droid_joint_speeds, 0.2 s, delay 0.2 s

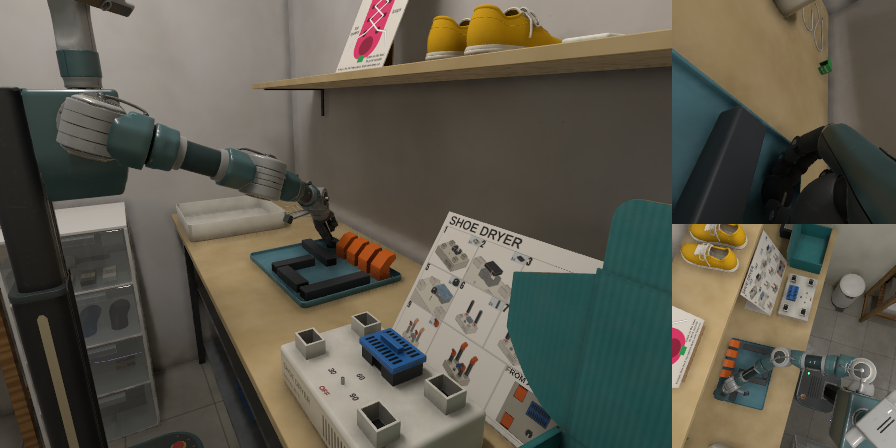R joints 69 0 -98 42 80 -26 -35, 696 135 26, 40 -11 -91, 28 96 0, 22, tips 17 32 123, 24 67 124, 5 69 124, -10 40 63, -21 39 57. Torso joints 752. Base. Camera 93 -1032 497, 45 84 -30, 88 -48 -1

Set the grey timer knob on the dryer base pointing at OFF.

[0.26, 0.13, -0.20, 0.35, -0.05, -0.06, 0.40, 0.93, -0.002, -0.009, 0.008, 0.001, 0.006, 0.005, 0.003, 0.011, 0.006, 0.000, 0.000, -0.013, -0.002, -0.004, -0.007, -0.001, 0.000, 0.000, 0.00]
